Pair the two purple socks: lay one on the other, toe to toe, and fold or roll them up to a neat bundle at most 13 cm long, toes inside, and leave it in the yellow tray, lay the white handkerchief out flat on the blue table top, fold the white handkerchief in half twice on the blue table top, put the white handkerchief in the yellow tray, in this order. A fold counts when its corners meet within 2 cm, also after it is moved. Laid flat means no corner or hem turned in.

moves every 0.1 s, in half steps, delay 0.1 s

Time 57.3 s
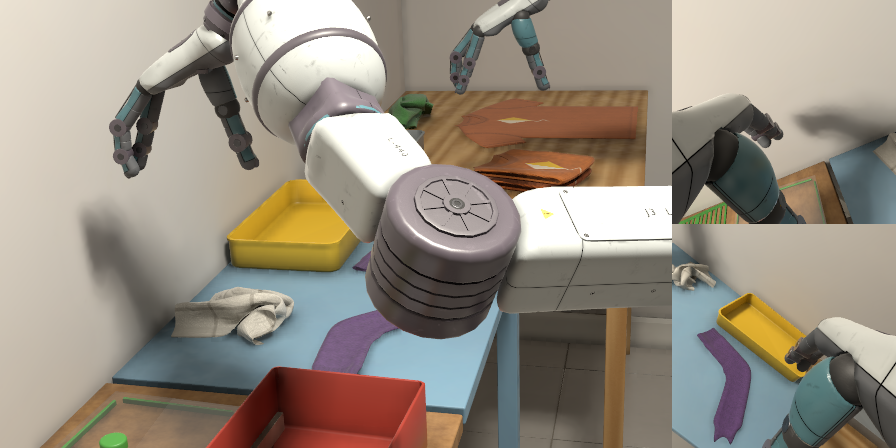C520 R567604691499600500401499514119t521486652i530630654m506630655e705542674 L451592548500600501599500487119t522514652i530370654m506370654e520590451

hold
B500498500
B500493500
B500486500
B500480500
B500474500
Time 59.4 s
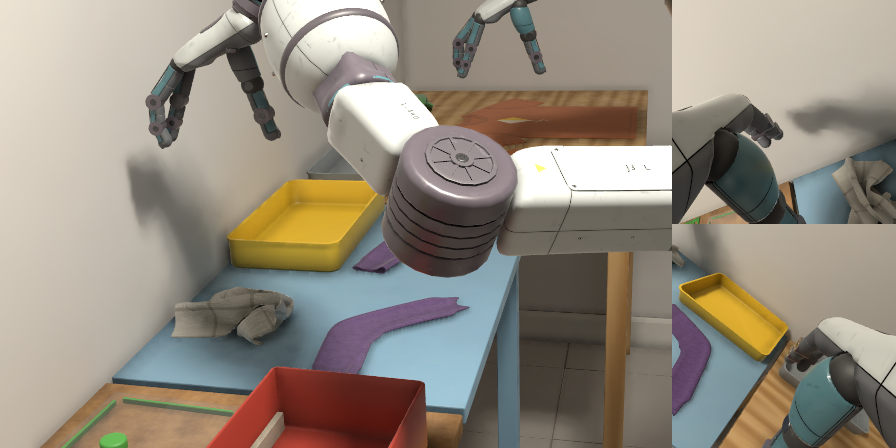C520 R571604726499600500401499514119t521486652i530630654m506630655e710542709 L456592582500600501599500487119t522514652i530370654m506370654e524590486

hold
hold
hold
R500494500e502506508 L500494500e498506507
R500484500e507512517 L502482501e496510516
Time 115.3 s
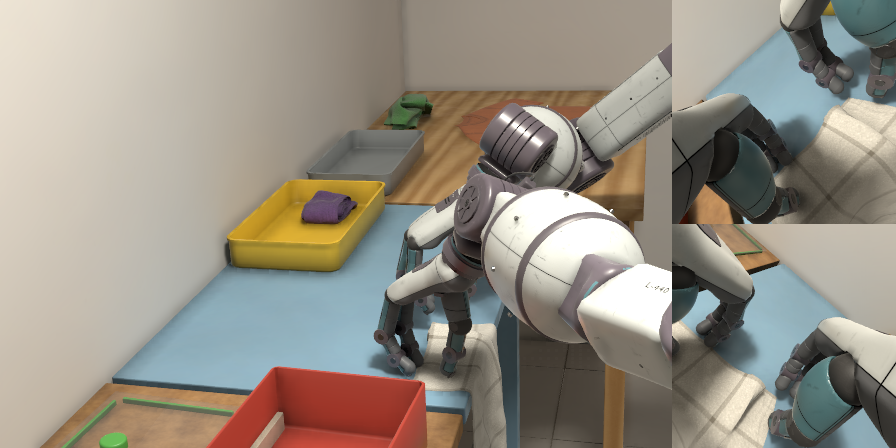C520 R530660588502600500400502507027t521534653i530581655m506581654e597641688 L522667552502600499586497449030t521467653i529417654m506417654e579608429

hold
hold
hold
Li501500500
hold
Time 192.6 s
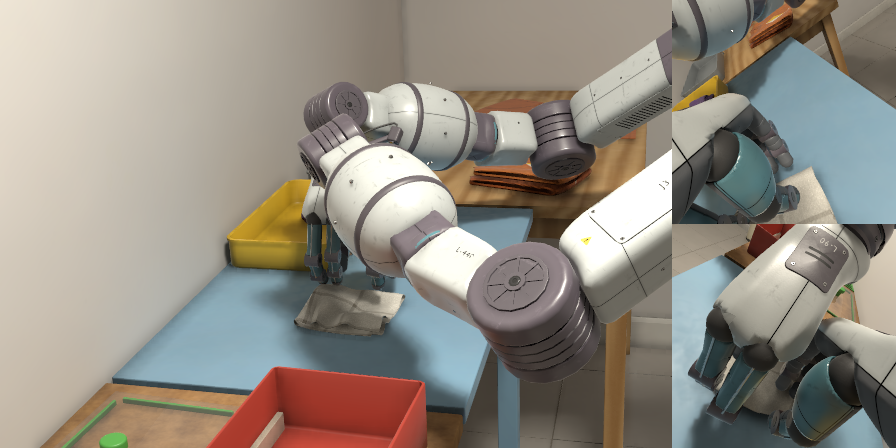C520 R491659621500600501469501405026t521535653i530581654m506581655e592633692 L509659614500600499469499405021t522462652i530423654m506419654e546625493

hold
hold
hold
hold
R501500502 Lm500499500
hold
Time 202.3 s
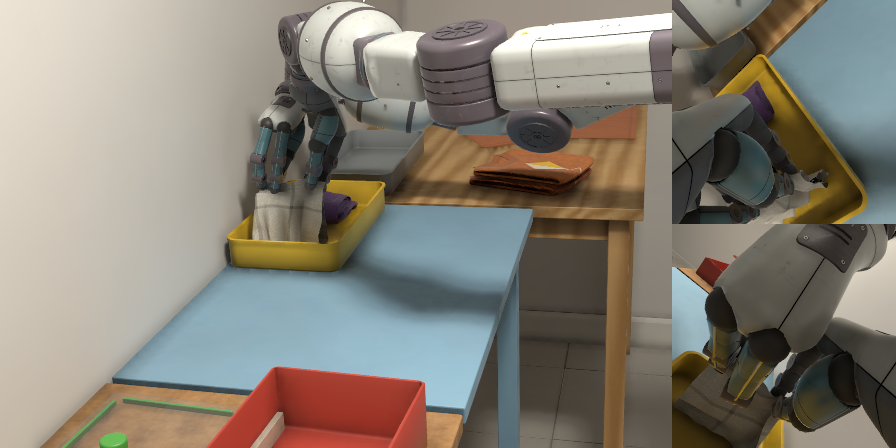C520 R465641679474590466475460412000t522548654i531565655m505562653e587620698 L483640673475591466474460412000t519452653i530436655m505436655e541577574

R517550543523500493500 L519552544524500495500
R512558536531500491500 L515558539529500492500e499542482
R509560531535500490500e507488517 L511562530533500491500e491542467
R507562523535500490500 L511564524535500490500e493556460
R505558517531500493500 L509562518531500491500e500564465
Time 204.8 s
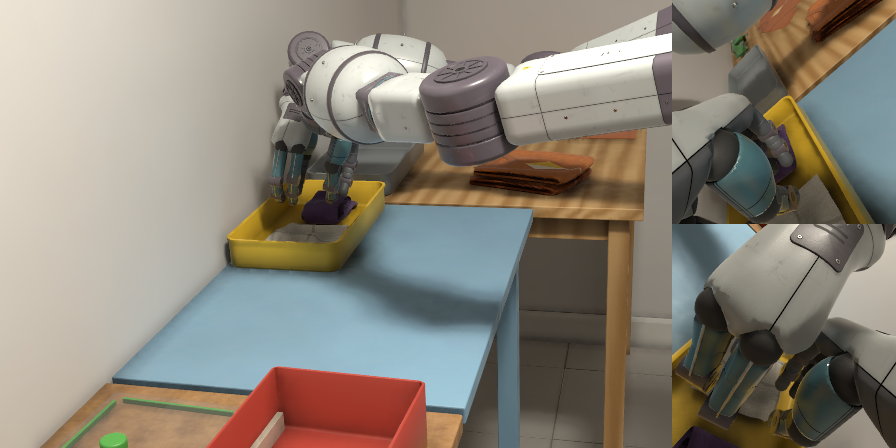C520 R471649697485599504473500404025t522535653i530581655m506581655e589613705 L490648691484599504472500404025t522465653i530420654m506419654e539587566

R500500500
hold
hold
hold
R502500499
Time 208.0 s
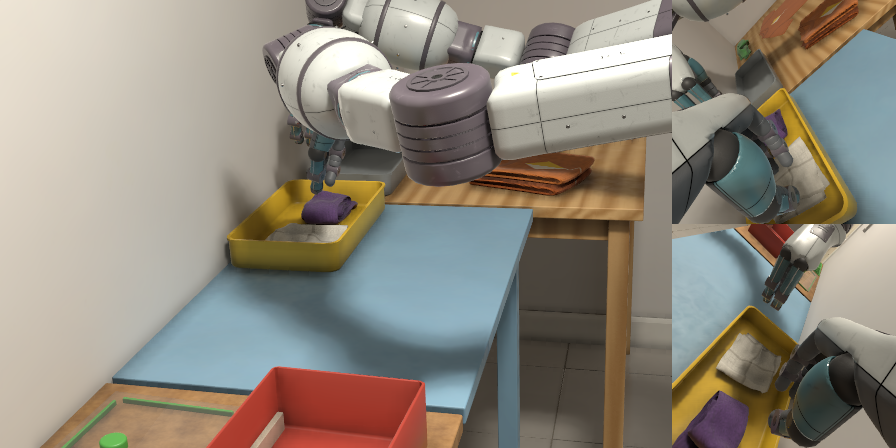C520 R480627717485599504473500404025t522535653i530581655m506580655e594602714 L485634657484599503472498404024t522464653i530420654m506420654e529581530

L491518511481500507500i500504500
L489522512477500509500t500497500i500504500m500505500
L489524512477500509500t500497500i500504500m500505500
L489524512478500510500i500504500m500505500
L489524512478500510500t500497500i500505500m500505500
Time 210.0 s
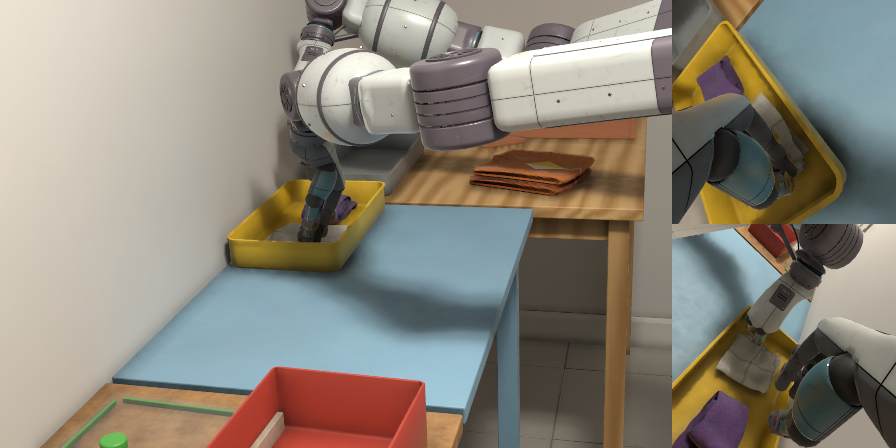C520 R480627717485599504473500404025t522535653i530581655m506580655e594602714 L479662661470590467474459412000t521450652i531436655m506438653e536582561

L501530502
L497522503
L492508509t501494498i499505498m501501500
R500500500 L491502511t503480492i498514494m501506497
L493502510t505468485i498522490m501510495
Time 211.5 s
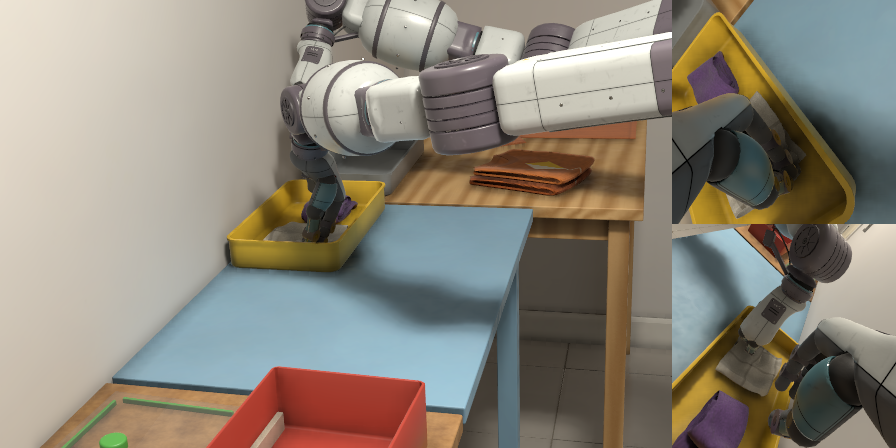C520 R480627717485599504473500404025t522535653i530581655m506580655e594602714 L479666666470590467474459412000t520448651i530438654m507439653e539585567

L509492508
L506486505
L502482501
hold
L499496498
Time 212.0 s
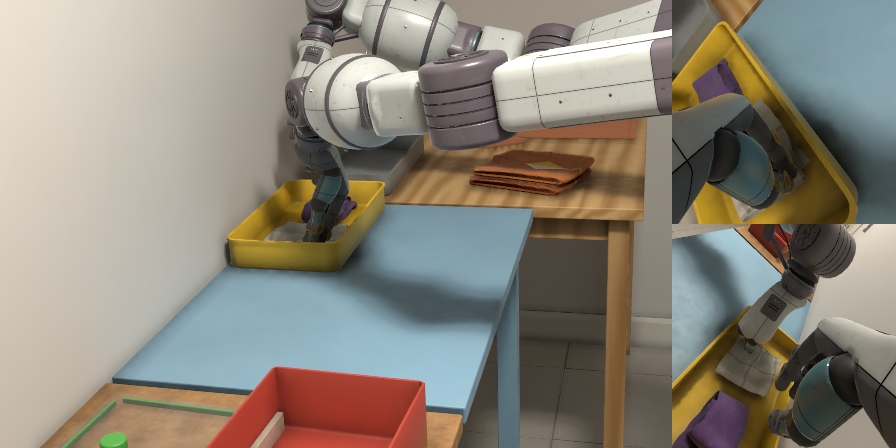C520 R480627717485599504473500404025t522535653i530581655m506580655e594602714 L481663667470590467474459412000t520448651i530438654m507439653e539583566

Lt505473487i499519491m499507496
Lt504479491i499514493m499504497
R499502496i500497500m500498500 L501500502t503487494i501509496m499502499
R494510479494500502500t500504501i500494500m500494500 L509498502504500501500t502494497i502504498m499499500
R487520456485500504500i500494500 L519498501509500502500t501502499i501499500m499497501
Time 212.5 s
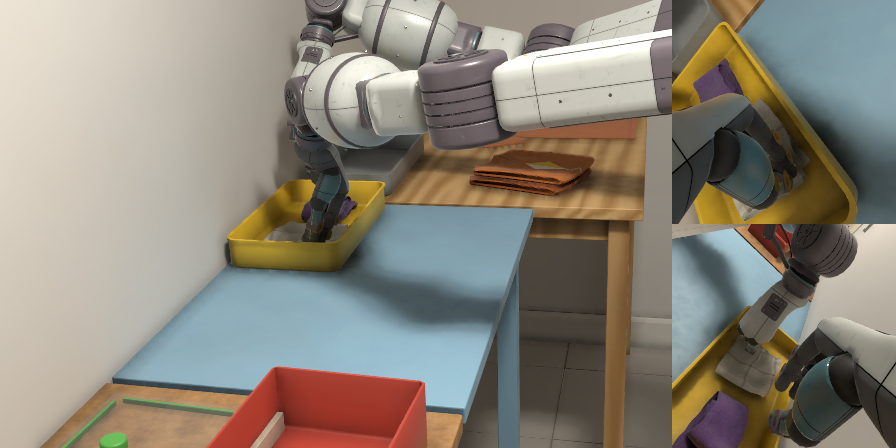C520 R480628715484599502473498404022t522536653i530578655m506578655e593603713 L482662667470590468474460412000t520448651i532437654m506438653e538584565

R481532433477500509500t500504500i500495500m500495500 L520498498511502501500t500504501i500498501m499497502e482498459
R475538420474502510500i500498499m500499499 L520500498509502502500t500503501
R475544414472502510500t500506499i500496499m500498499e505554474 L513498501506502500500
R474544412470502511500t500501500i501500500m500499500 Lt502488496i499508497m501504498
R474542412468502511500t500501500i501500500 L500500500t504475490i498517492m501509495
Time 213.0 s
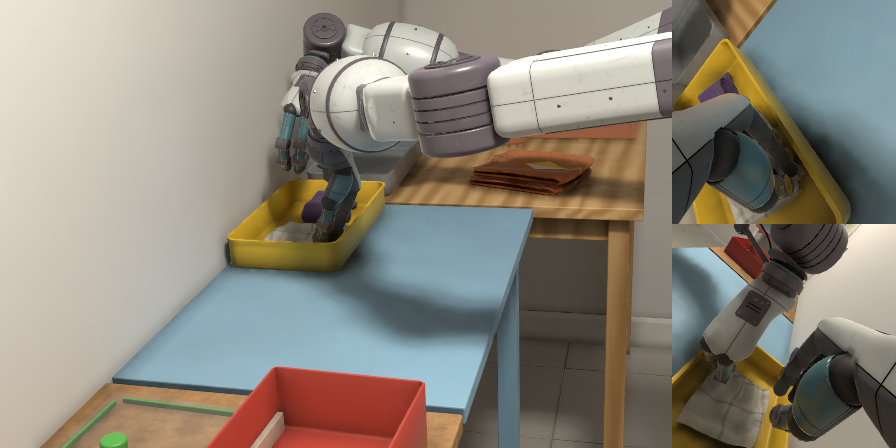C520 R473638692476595479473473408010t522542653i530572654m506573654e594617706 L486662667469591475474466410000t520450651i531436655m505436655e535583558

R474546412470500511500t499500500i500501500 Lt505469485i498521489m501511493
R476546417474500510500 Lt504478490i498515492m501507496
R476548426477502509500t500499500i499503500m500502500 Lt503487494i499510495m501503498
R483552442485502506500 Lt503494497i500506498m501501500
R490554459m500502500 Lt500503500i497498501m500499501
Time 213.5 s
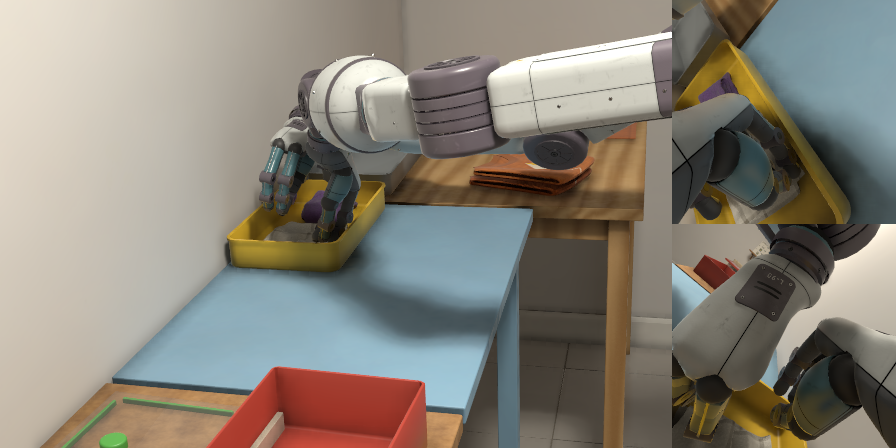C520 R466651670469586459475451416013t521541653i530575654m506574655e593631694 L486662667469592475473466410000t519445649i533439653m505438653e535584558

R492544473 Lt500508502i498496502m500498502
R494536481 Li500497501m500498501
R497520490
Lt501496499i500503499m501501499
Lt503481494i498513495m501506497
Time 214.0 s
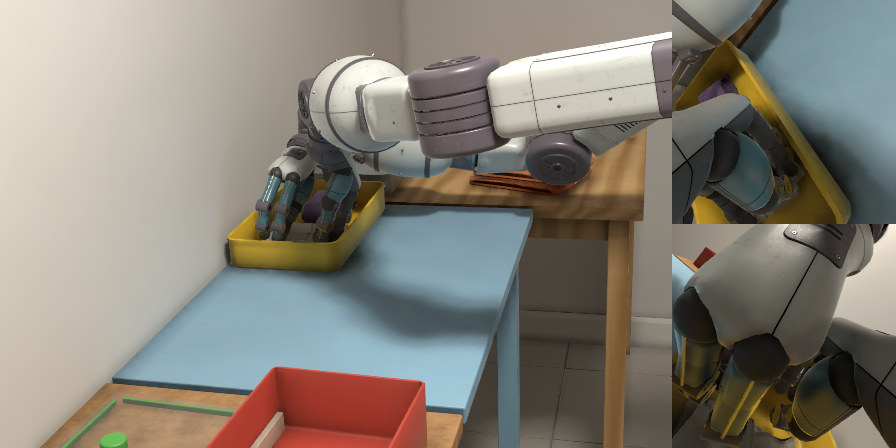C520 R465658666468585459475450417014t521541653i529575654m506575655e592634691 L486662667469592475473466410000t519451651i532435655m505436654e535584558

Lt505469487i498520490m501510494
R500502500 Lt504475488i497517491m501509495
R498510501496500501500 L500506500t504483492i502513494m501505497
R497520503494500502500 L500512500t505491496i506509497m501503499
R497528503494500502500 L501516502t503499499i504504499m501500500
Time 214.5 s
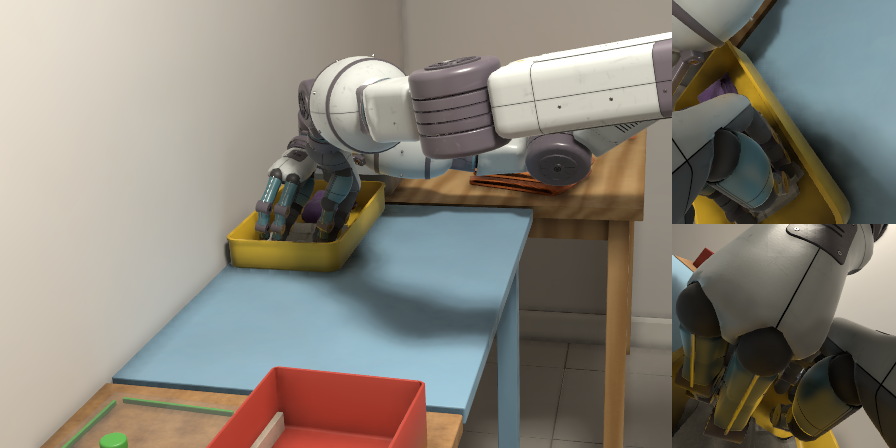C520 R464660666468584457476448418014t521541653i529575654m506575655e592635690 L486663667469592475473466410000t519445649i532437654m505438653e535584558

R495528504494500502500 L501516502t500506501i500497501m500498501
R497522503496500501500 L500516500t500506502i499499501m500499501
R498512501 L500512500t502492498i498508498m500504499
R499510498 L500508500t504477491i498516493m501509496
R499510498t500496501 Lt506470486i498520490m501511494
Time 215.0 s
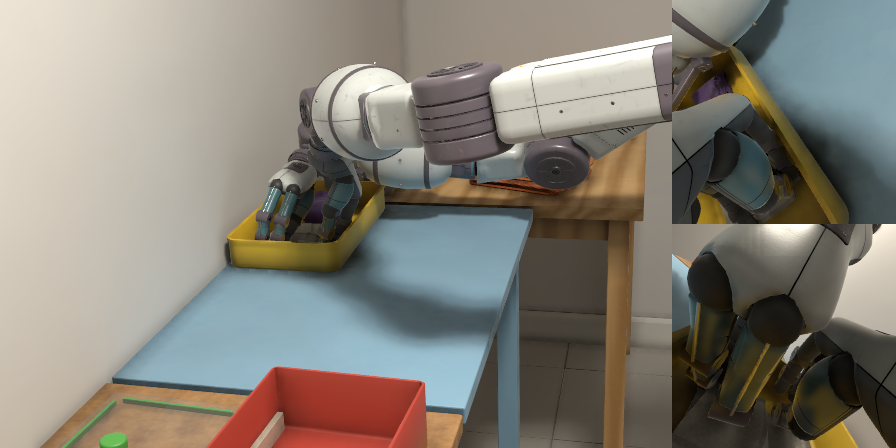C520 R464664667467582454477446419011t521544652i529575654m506575655e591635688 L486666667469592475473466410000t519448650i533440654m505438654e536586559

Rt500495502 Lt506471487
Rt500493502 Li496516492m502509495
Rt500492502 Li501518491
Rt500491502
Li501519490
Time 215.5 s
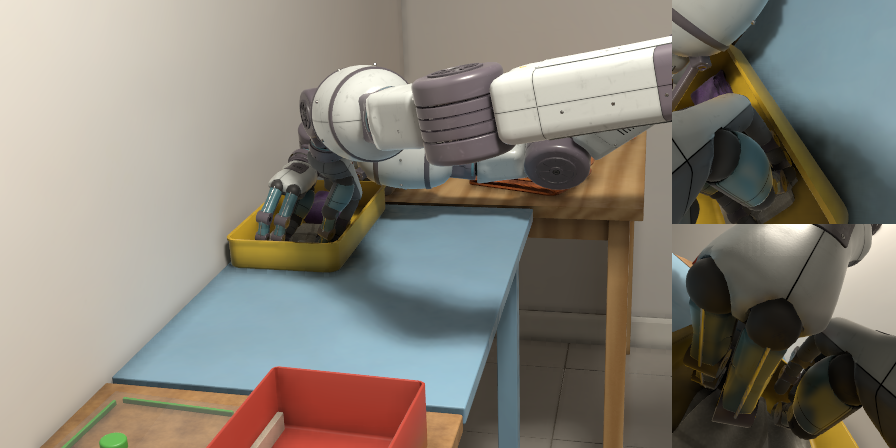C520 R464664667467583454477446419011t521544652i529575654m506575655e591635688 L486666667469592475473466410000t516444649i528441653m504437654e536586559

Rt501490502 Lt510474489i501520490m503511494
R500508500t501489502
R503508503
R507508504t501489503
R512506507t501488503e514502513 Lm501513493
R515506508
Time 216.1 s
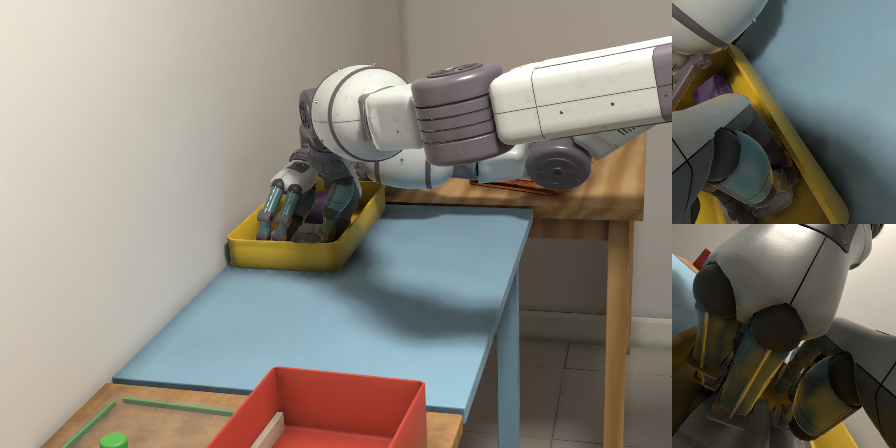C520 R465664667467582454477446419013t520542653i529575654m506575655e593636689 L486666667469592475473466410000t516443650i529440653m505436655e536586559

R513508509t502489502
R510508505t502489502 Lt509474488
hold
Rt503489502
Li499521490
hold
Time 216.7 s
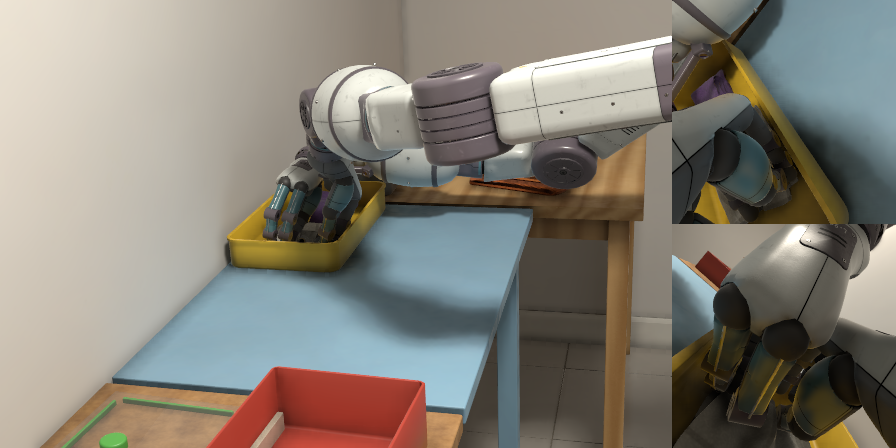C520 R467663668466582454477446419014t520541653i529575654m506575655e595636691 L486666667469592475473466410000t516442650i529441653m504436655e536586559

Lm503513493
Rt503490502
hold
Rt504490502 Lt509474487
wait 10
Rt504491502
Rt504491501
hold
hold
hold
hold
hold
hold
R502508499t503492503 L499504498501500504500
R504508499 L502504499502502508500e495508483
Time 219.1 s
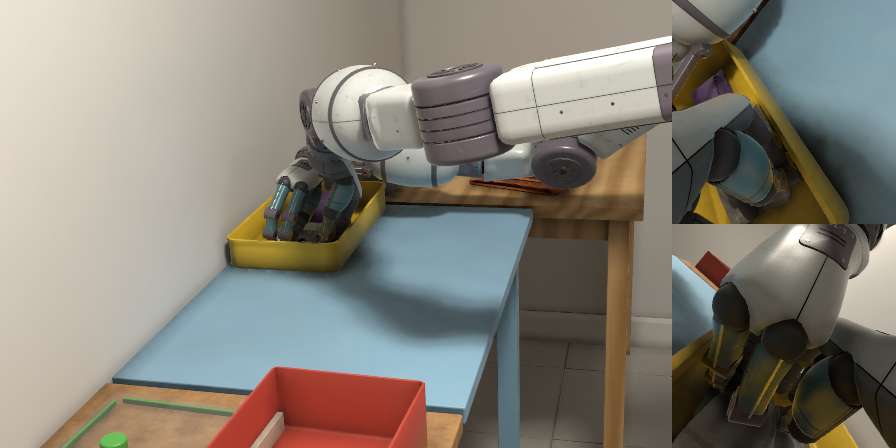C520 R467663668466582454477446419015t522540653i529575654m506575655e595636691 L486666667468591475474466410000t517442650i530442653m503437655e536586558

L501504498503504510500e494514481
R504508499t503492502 L502504499503504510500
L502504499503504510500
R502508499 L502504499503504510500
R502508499t503493501
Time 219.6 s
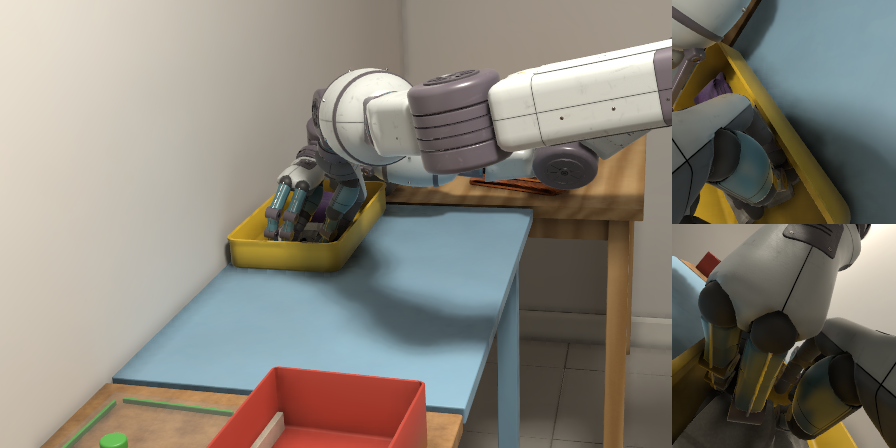C520 R468663668467583454477446419015t522540654i529575654m506575655e595637691 L486666667459589479474466409000t517442650i530442653m503437655e534587553

hold
hold
Rt502494501
hold
Rt501494501
hold
hold
hold
Rt501495501
hold
hold
Rt500495501
hold
hold
hold
Rt500496501
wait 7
Rt500496501
hold
hold
hold
hold
R500494500 L500504500498500499500
R500482500 L498504501496498493500
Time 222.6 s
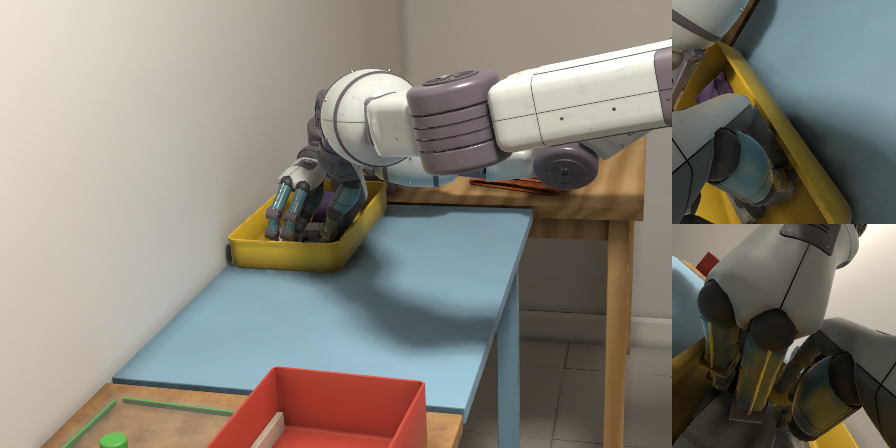C520 R468663668467583454476446419015t521540653i529575654m506575655e596637691 L486666667459589479474466410000t517442650i530442653m503437655e535587554

R500468500t500499500 L498504501497498490500
R498458501t500503500 L498500501498496492500
R494456508504500499500t500504499 L498490501498498494500
R490460515510500497500 L496476499501498496500
R486458523513500496500 L491458496504498493500
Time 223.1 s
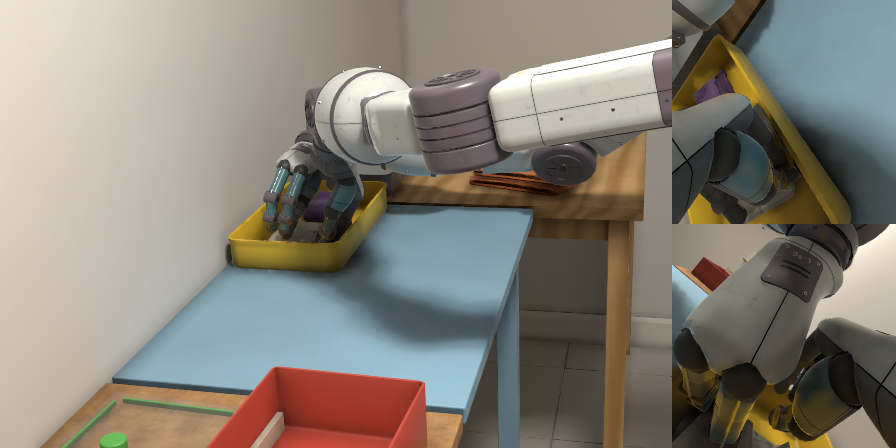C520 R467654670467584456476448418015t522540654i529575654m506575655e594633694 L486665667466591476474466410000t517442650i530442653m503437655e535587556

R484454523515500496500 L484448494509498487500
R484454523515500496500 L479448493508496485500
R487464518512500497500 L481456493508496485500
R493480512 L491474498505498490500
R497494505502500499500 Lt506493498i499504497m503504497
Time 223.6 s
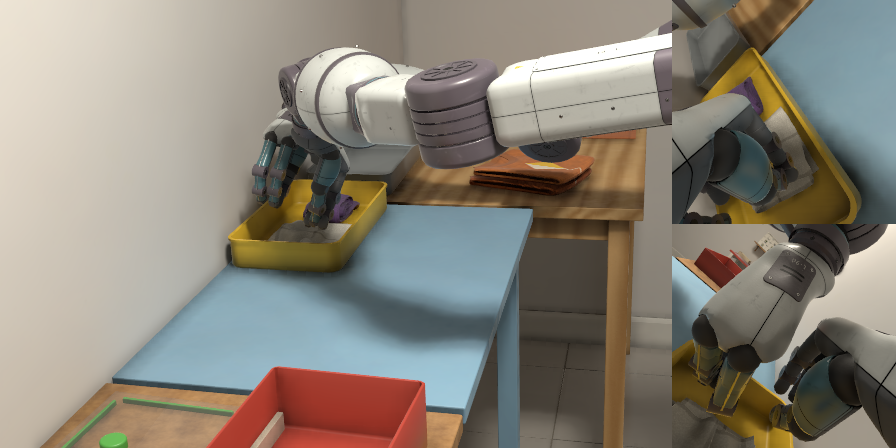C520 R464643675470589467475459412014t522541653i529575654m506575655e589624697 L482652666478596482473476407000t517442650i530442653m503437655e534585554

Lt505497499i500501499m502502499
L500500500t504498499
Lt503497498i500504498
R501506498 L500502500t502504500i501499500m500501499
R504524491496500501500 L504512501497502505500t502506501i501497501m500500499
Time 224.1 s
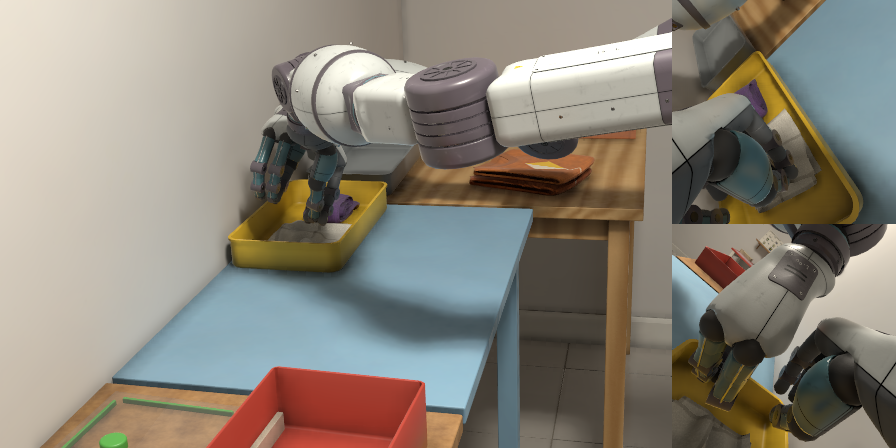C520 R464643676470590467474459412014t522541653i529575654m506575655e589624697 L482652666478596482473476407000t517443649i531439654m505435655e534585554

R505546482490498501500 L511524503495504512500t502506502m499500500
R508562477488498501500e512532484 L514530504494504516500
R507566475488500501500e514534483 L513532502494504516500t501504501
R507564475488500501500e513534480 L515532502494504516500m501500499
R508558477488500503500e508530479 L513532502496504514500t502489495i500508497m501504497
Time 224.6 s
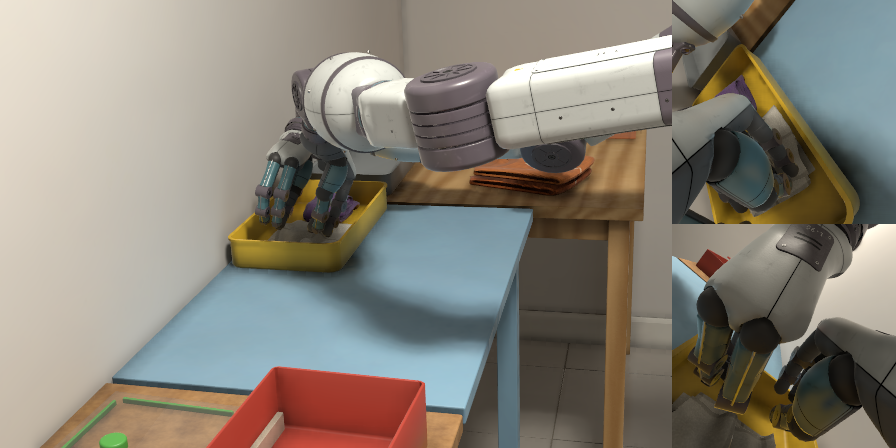C520 R465658669470585458476450417014t522541653i529575654m506575655e592632692 L485660667465591478473468409000t519449651i532436655m504435655e534586553

R504542486492500502500 L507530502498502509500t504476490i499516493m502509495
R503526495 L502528499t505470486i498520490m501511495
R504512501 L502522499t503480491i496512494m501508496
R509506502 L500516500t502491496i499506498m501505498
R511504503t501497501 Lt505497500i502506499m503506499
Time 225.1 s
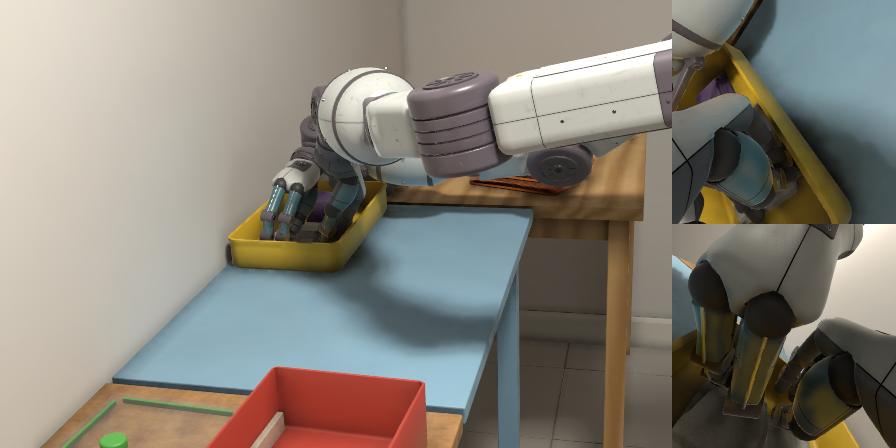C520 R466664668469583455476447419011t521544652i529575654m506575655e593635690 L486666667461589477474466410000t517440647i532442652m503436654e535589554

R514502504t501496501 Lt504487495i497510496m502510496
R516502504t501495502 Lt505478489i496516492m502513494
R513502502 L500502500t506477488
Rt501494502 Lt506478489i496515492
R502504501 Li500517491
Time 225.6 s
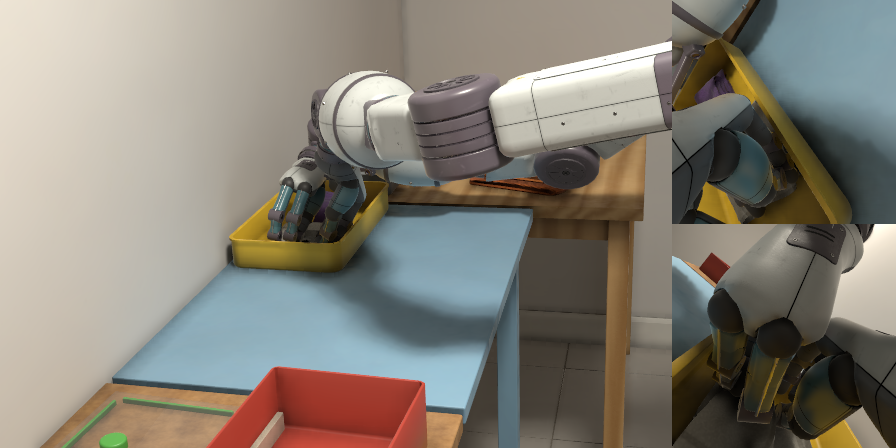C520 R470664668468583455476447419012t521543653i529575654m506575655e597637692 L486666667461589478474466410000t516440648i529444652m502437655e535589554

Rt502494501 Lm504513493
R502504501t502493501 Lt509477490i500517491
Li499517491
Rt502493501
Rt502493501 Lt509478489
hold
Lm504514493
Rt502493502
hold
hold
Rt502493502
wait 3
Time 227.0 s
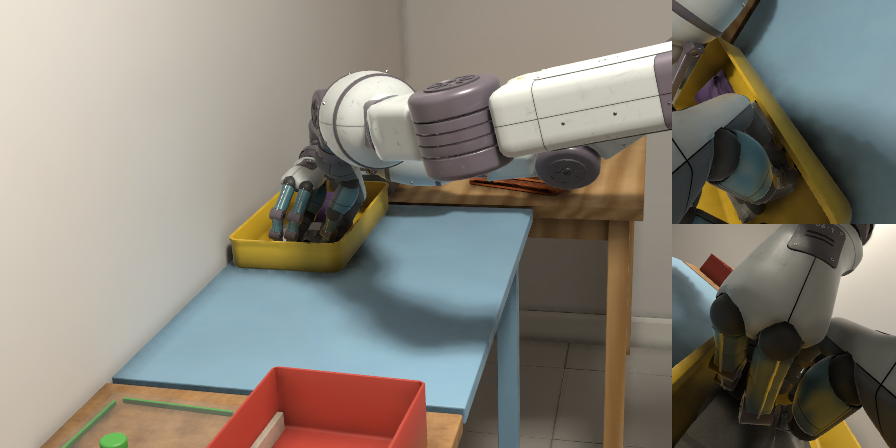C520 R470664668468583455476447419014t522541653i529575654m506575655e597637692 L486666667461589478474466410000t517438649i530444652m502437655e535589554

hold
Rt502492502
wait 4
Rt502492501
hold
hold
R501504502
R501492502
R501478502t501493502
R497464503 L500494500
R495454510504500499500t499504500 L500484500e496484499
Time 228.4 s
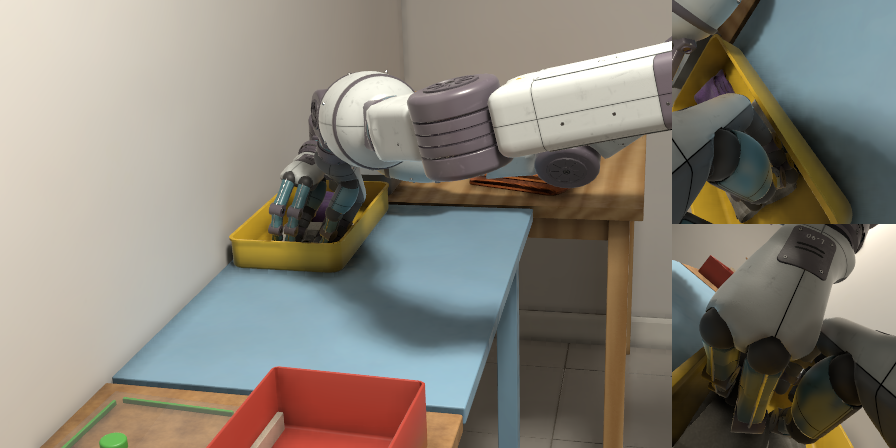C520 R469658669469584455476447418022t523533655i529575654m506575655e597636693 L486665667461589478474466410000t517438649i530444652m502437655e535589554

R493442527512500497500t499507499 L497470497503498495500
R494434545519498493500 L493458492503498489500
R496430557523498491500 L488446487507496479500
R495432562524500491500 L485440485507494475500t505502501i500501500m503502498
R495440556524500491500t499501499 L485444484507494475500t504504501i501497500
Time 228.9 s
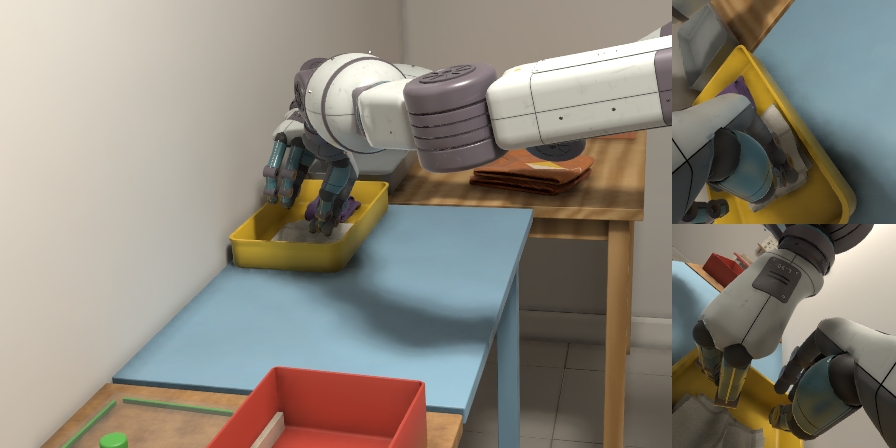C520 R469642682474592470474463411015t522540654i529575654m506575655e591622700 L484654664474595481473474408000t517439649i530443653m503436655e533585551

R496448545519500494500 L488454487507494479500t503506502i501496501m503501499
R500470527512500497500 L493476492502496487500t503501500i501500500m501503498
Lt502503501i501498501m500502499
L501500502500500500500t501508502i502494502m500500499
Lt500509502m500499500
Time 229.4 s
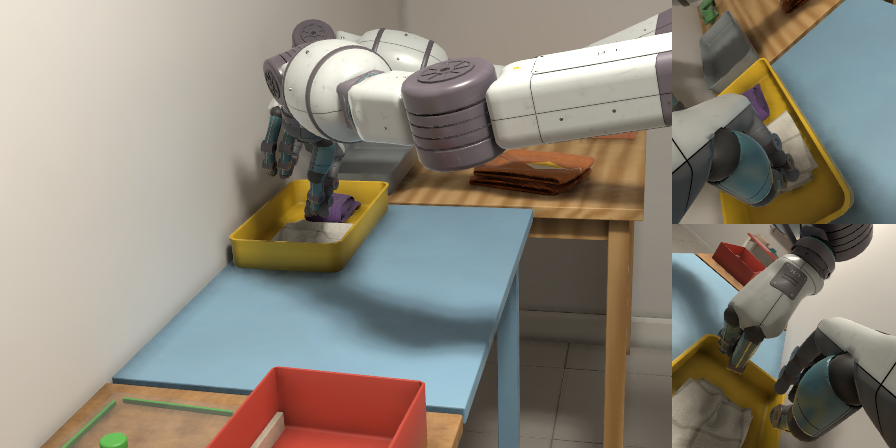C520 R468636688477595478473473408014t521541653i529575654m506575655e589615703 L483647663484597483473479406000t517440648i532442653m504435655e533584551

R497504497 L500502500i502494502
R487524483499500502500 L501514502497500503500e502496506
R477548471497500505500 L499528504494502508500t499509502i503493502e504498513
R469566463498502507500 L498536507493502510500m500499501e504502520
R466570460496504509500 L496540509493502510500i503492502m499499501
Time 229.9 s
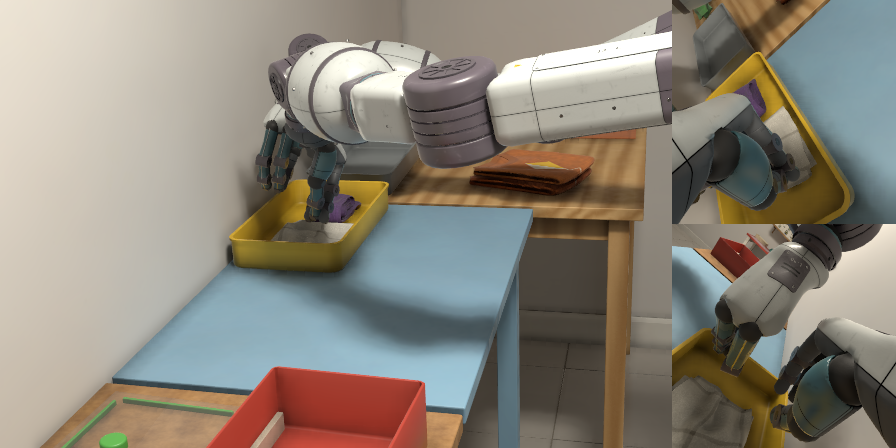C520 R464644683474594477474470408014t521541653i529575654m506575655e587619699 L482652663479596480473475407000t517443648i533443653m504434655e534584553

R465572458496502509500e491528469 L498540509491502511500
R467566459496502509500 L498538509491502511500
R478558469 L500536506495502510500t502489497i500503499m501505498
R490550478499502504500 L501536504496502507500t504476490i499512494m502509495
R497534488 L500530500t505470486i497517491m502512493
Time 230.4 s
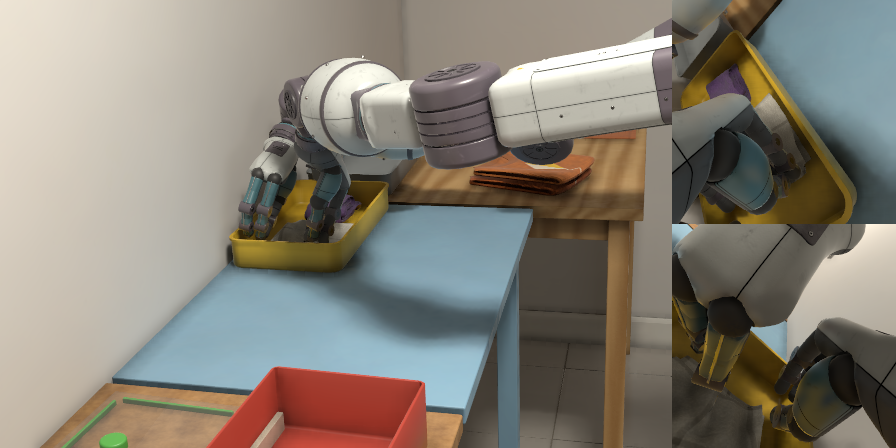C520 R456661674468591475474466409014t521541653i529575654m506575655e585626691 L482663665471592474474466410000t517443648i535444653m504435655e536587558

R505526494 L501524502t504481491i497508495m502508495
R504516499 L504516501t505480490i499512494m503514494
R502510499 L508510500t507479490i501515493
Rt501498501 L510506497t506480491
L512504499i503515493
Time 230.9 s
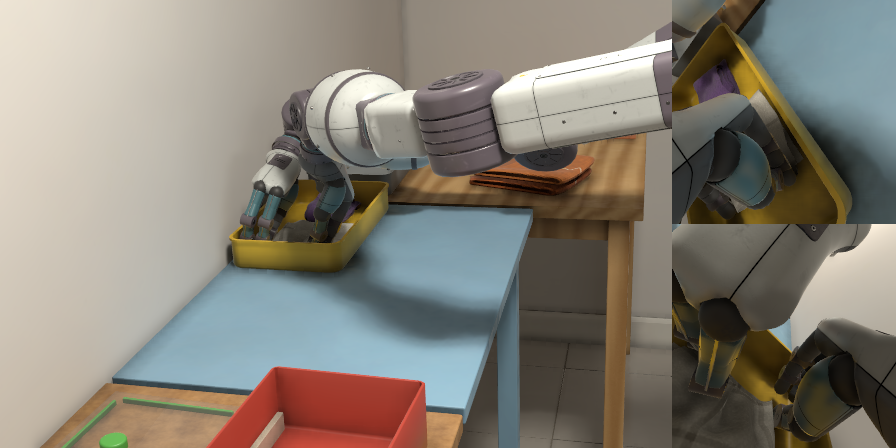C520 R457665673467591476474466410013t520543652i529575654m506575655e586627690 L483667665470592474474466410000t514440647i527446651m502434656e537589558

Rt502497501 L512504499t510477490
Rt503497501 L512504497m505515492
Li502516492
Rt503496502 Lm505516492
Lt511477490i501517491
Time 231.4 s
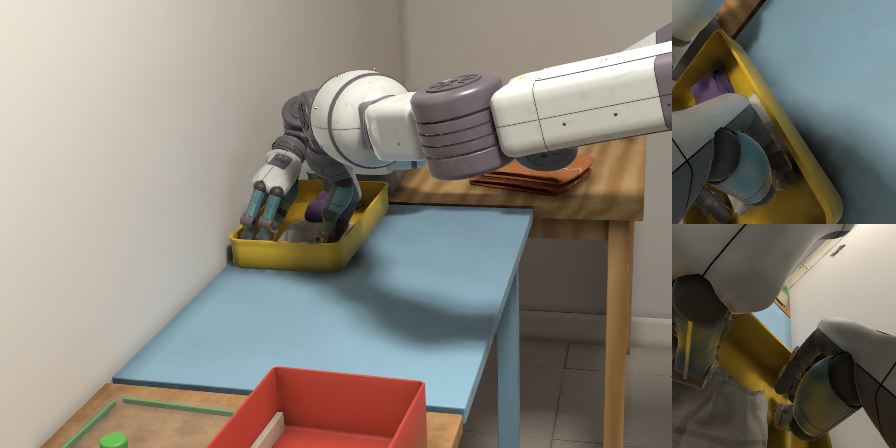C520 R457664673467591476474467409013t520542653i529575654m506575655e586627690 L486666664470592474474466410000t515439648i528445652m503434656e536590556

Rt504496502
Rt504495501
hold
Lt509478489
Rt504494501
hold
hold
Rt505494502
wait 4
Rt505494501
hold
hold
Rt505493502
hold
hold
hold
Rt506493502
hold
hold
hold
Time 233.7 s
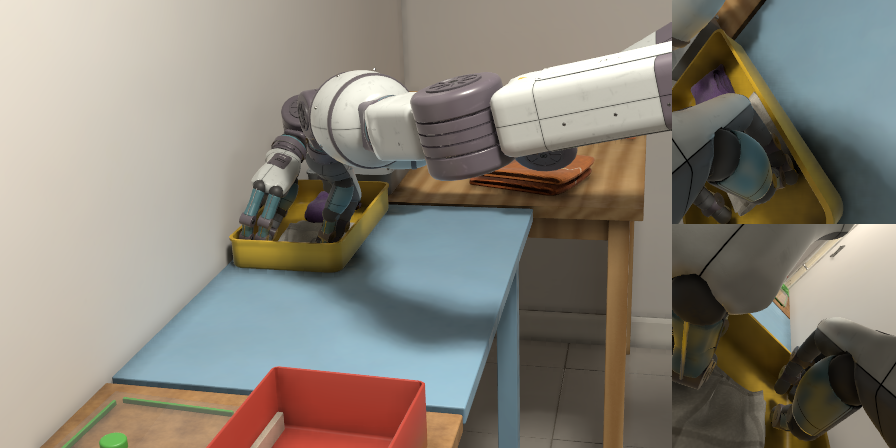C520 R457664673467591476474466409014t522541653i529575654m506575655e586627690 L486666664470592474474466410000t516438648i529445652m503434656e536590556

hold
hold
hold
hold
Rt505493501
hold
hold
hold
hold
Rt504494502
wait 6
Rt503493502
hold
hold
hold
R501494502 L499492502
R501476502 L492482502499500498500e498484507
R501452502 L479482506498498494500e505484526
R504434505499500498500t498503499 L471492508497498490500e517494545
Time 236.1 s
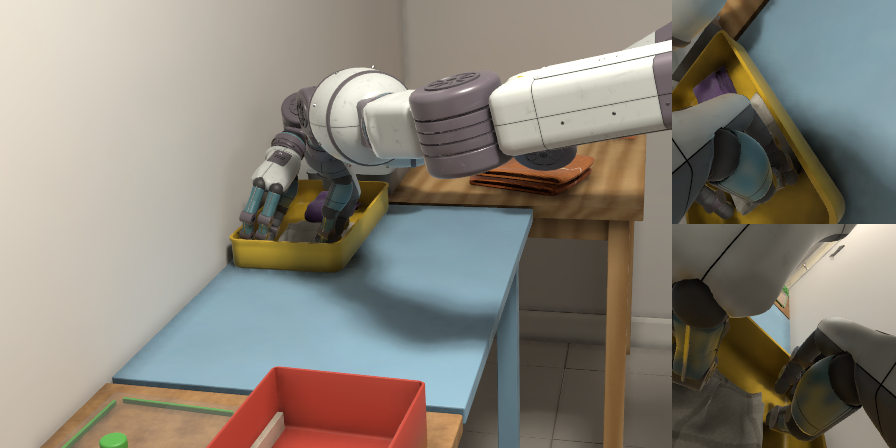C520 R457661673468591476474467409020t525535655i529575654m506575655e586626692 L484664665471592473474466410000t516438648i529445652m503434656e536587558

R510434522505500496500t497506498 L477506507498498492500
R518440541511500495500 L488514503
R527450557514498492500 L500520500
R533452570518498489500 L506514498
R536454573519498488500 L512508497
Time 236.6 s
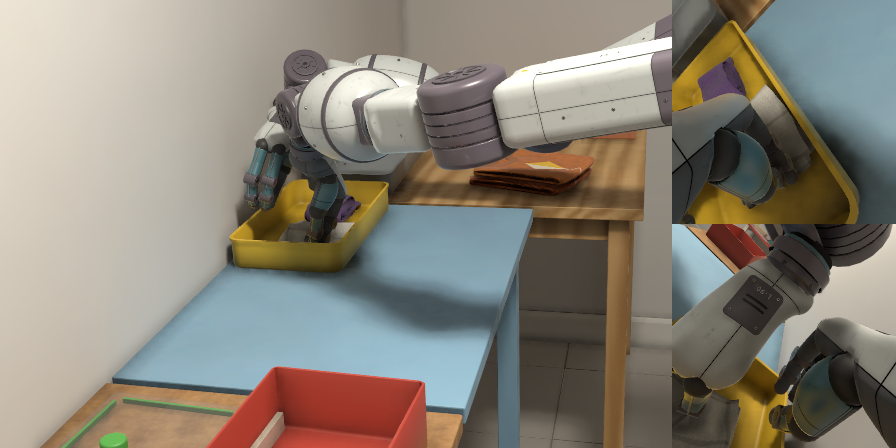C520 R462644683472595484473476407015t522540653i529575654m506575655e587617700 L481666666476593472474466410000t516438649i529445652m503434656e539589564

R536454575519500488500 L517506495
R536458575519500486500e509450539 L520506496
R533458572517498487500 L518506497
R527466559516498489500 L516506497
R519474544512500492500 L516506497
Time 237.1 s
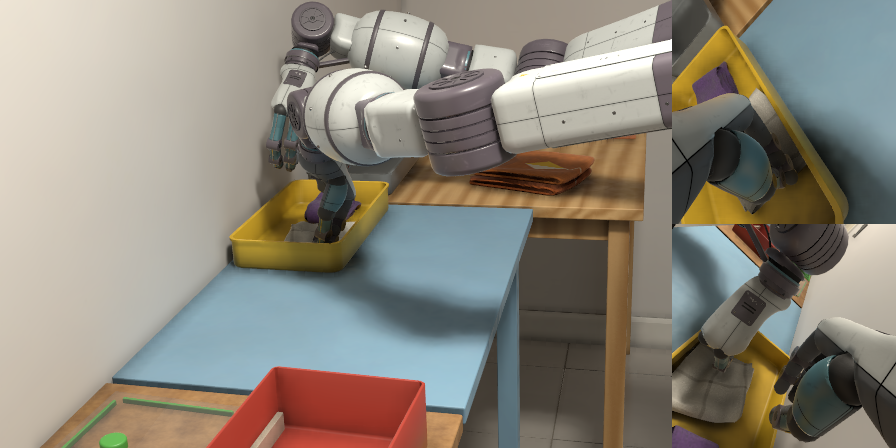C520 R472632704483598500472495404015t522540653i529575654m506575655e590605709 L485666665475593472474466410000t516438649i529445652m503434656e537589559

R510488522
R502496508
hold
hold
hold
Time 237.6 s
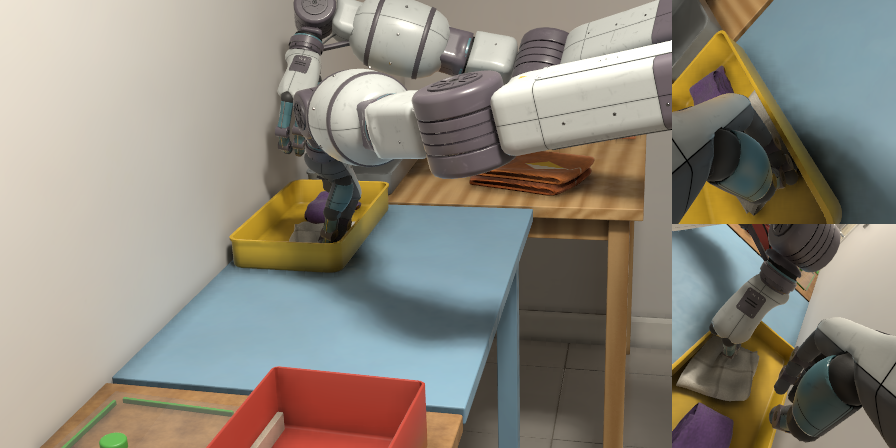C520 R475630708485599504472500404015t522540653i529575654m506575655e590604710 L487666665475593472474466410000t516438649i529445652m503434656e537589558

hold
R499502502
hold
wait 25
L500496500
L500486500
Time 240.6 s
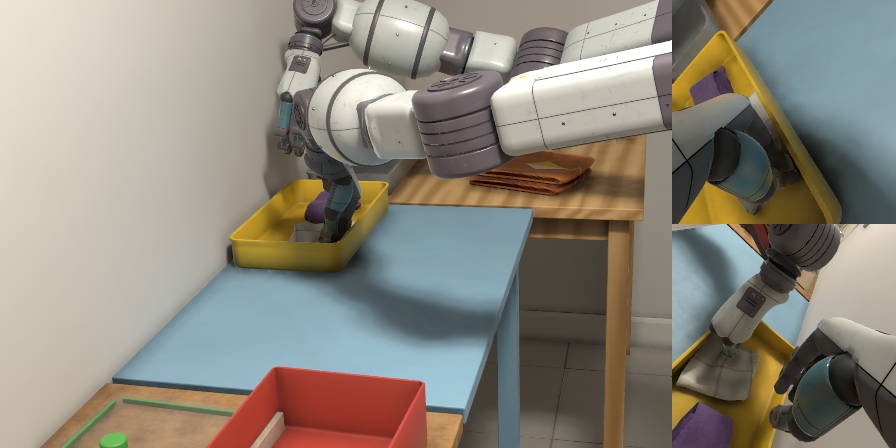C520 R474630708485599504472500404015t522540653i529575654m506575655e590604710 L487666665475593472474466410000t516438649i529445652m503434656e537589558

L496468499e495476497
R500500500 L492454500
L487444499503500497500
L484442496508498491500i499516491
L478442490516498485500t508488494i500508495m503511493
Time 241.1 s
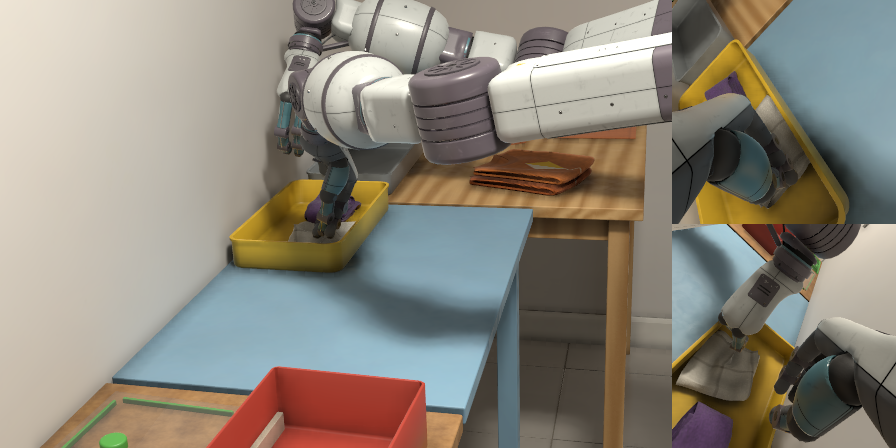C520 R474630708485599504472500404015t522540653i529575654m506575655e590603710 L485655665477594474473468409000t516438649i529446652m503434656e535583557

L475448486522498481500t506506501i501491502m501499498e489496468
L474450482525498478500t504520504i501484504m501492499e488492466
L474450482525498478500t502522505i501479505m501491500e489486468
L479456485522498481500t502522505i502483504m501493500e490484472
L483466490516498485500i502487502e493486483
